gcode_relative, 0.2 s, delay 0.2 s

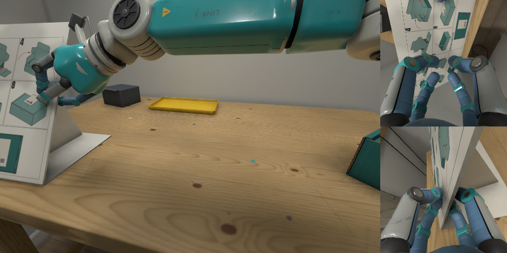R 447 290 143, 1 88 -47, 27 -45 -85, 2, tips 0 -8 122, 8 0 123, 0 8 123, -9 0 123. L 357 384 343, 38 1 -93, -65 -71 -27, 22, tips 0 18 123, 17 0 123, 0 -18 124, -18 0 123. Base. Head 5 24. Camera 170 8 211, 91 7 -41, 8 -100 0

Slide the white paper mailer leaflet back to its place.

T1 G91 G1 X4.8 Y-27.2 Z0.2 A0.0 B0.1 C-0.5 S0.0
